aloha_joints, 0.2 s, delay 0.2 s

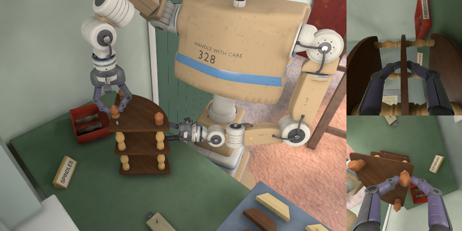R joints 135 15 -132 87 -65 44 -152, 436 -226 323, -1 0 -100, 61 -79 -1, 21, tips 0 -17 145, 0 20 146. L joints 17 6 -72 86 3 5 17, 304 -179 137, 36 -93 1, 0 0 -100, 5, tips 0 11 145, 0 -11 145. Torso joints 512. Base. Camera 870 202 802, -67 -35 -66, -46 89 0
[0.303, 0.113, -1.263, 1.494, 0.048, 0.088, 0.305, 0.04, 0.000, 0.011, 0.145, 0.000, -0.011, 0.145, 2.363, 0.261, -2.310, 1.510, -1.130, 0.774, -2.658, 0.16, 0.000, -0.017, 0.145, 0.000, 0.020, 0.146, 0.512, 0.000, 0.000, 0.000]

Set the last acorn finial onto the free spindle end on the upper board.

[0.303, 0.113, -1.263, 1.494, 0.048, 0.088, 0.305, 0.00, 0.000, -0.019, 0.126, 0.000, 0.032, 0.113, 2.317, 0.283, -2.299, 1.549, -1.101, 0.708, -2.624, 0.05, 0.000, 0.001, 0.137, 0.000, -0.008, 0.133, 0.512, 0.000, 0.000, 0.000]
